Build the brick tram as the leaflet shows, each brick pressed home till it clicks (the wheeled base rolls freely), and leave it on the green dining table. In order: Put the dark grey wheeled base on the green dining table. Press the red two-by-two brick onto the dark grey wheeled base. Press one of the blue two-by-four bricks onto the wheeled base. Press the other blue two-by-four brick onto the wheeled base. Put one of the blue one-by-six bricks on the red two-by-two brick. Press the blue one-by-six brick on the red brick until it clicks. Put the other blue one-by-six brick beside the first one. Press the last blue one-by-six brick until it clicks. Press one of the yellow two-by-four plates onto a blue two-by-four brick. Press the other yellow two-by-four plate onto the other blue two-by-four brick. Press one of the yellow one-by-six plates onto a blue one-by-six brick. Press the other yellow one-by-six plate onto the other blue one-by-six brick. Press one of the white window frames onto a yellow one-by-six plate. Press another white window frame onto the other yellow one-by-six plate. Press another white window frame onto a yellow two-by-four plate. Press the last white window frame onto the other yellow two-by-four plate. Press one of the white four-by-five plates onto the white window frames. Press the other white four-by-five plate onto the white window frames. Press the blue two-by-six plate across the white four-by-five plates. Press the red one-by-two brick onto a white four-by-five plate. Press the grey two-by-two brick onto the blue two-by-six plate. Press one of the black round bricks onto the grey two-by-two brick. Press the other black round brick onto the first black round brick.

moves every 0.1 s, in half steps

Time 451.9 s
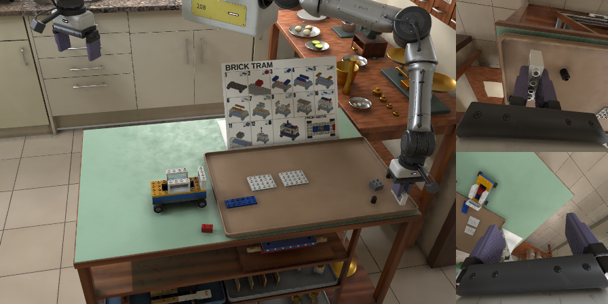C537 R406631528500600500412500547094e377597604 L636723502500600500401500485014e633617557

L432442499
L409460498
L396474498
L390484497501498502500
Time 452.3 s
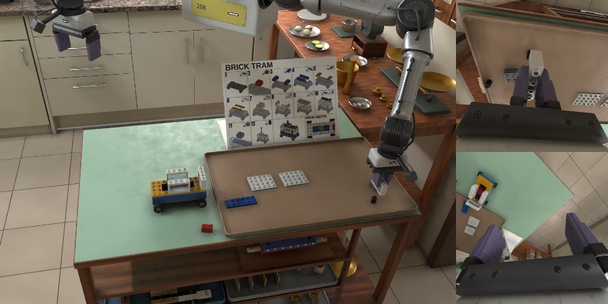C537 R405631528500600500412500547094e377597604 L617714502500600500401500485014e634611558

L390488497
L390490497
L390488497
L389490498500498500500
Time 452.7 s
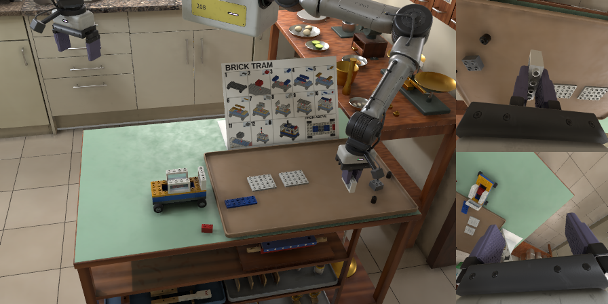C537 R405631528500600500412500547094e377596604 L593712501500600500401500484014e633616555

L389490498
L392490499e474538469
L390488497e465542464
L391488494
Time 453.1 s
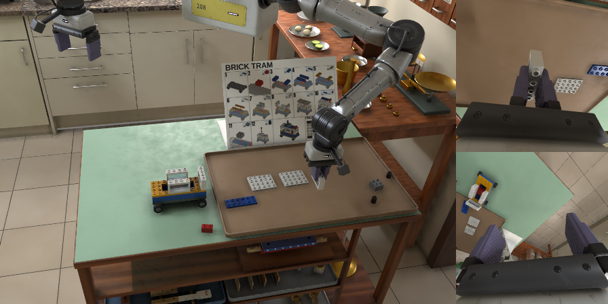C537 R406631528500600500412500547094e377596604 L570709501500600500401500483014e627625549

L392492499
L392490499498498501500
L392488499
L390488497
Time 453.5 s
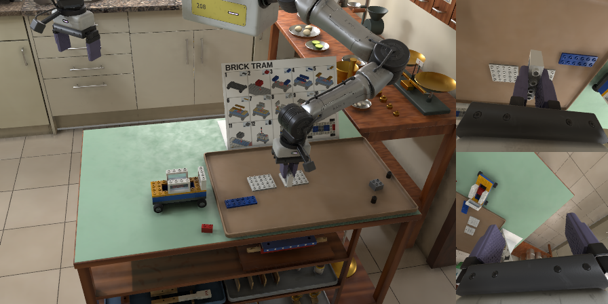C537 R406631528500600500412500547094e377596604 L547707500499600500402499483014e617636541

L390488497
L390488497
L390488497500498500500e419536458
L390490497e414530459
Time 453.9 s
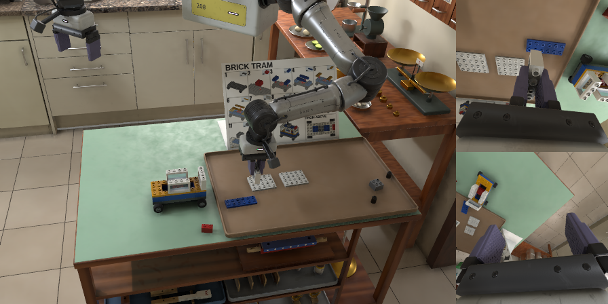C537 R405631528500600500412500547094e377596604 L523704500499600500402499482014e600646532

L390490497
L392488499
L392488499
L390488497
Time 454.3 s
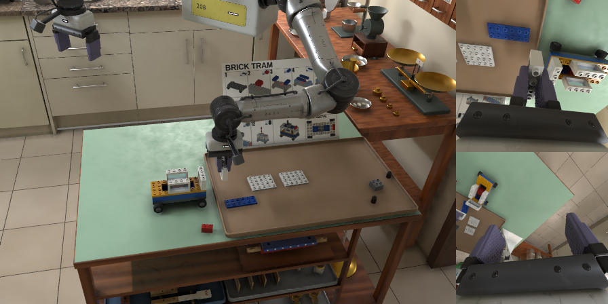C537 R405631528500600500412500547094e377596604 L500702499499600500402500482014e580652525

L390488497500498500500
L392488499
L392490499e396498488
L392492499500500503500e394494492
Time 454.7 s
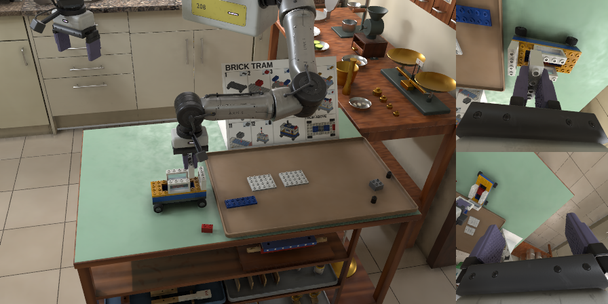C537 R405631528500600500412500547094e377596604 L477700499500600500402500481014e558653522

L392498496e394496499
L393510497e390498507
L407528499500498500500
L433552500
